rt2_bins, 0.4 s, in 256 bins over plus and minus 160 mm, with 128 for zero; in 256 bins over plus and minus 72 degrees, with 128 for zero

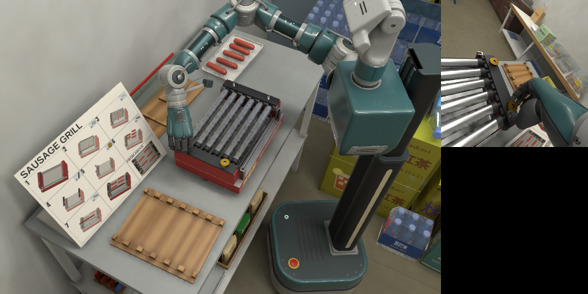R 542 -22 131, 0 0 -100, -15 99 0, 19, tips 15 31 124, 21 66 125, 4 64 124, -13 61 122, -28 63 109. Base. Camera 479 815 1196, -3 -61 -79, -100 4 1

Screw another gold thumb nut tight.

0 128 129 127 127 128 188 196 124 113 132 129 139 131 128 132 129 128 130 128 128 130 128 128 128 128
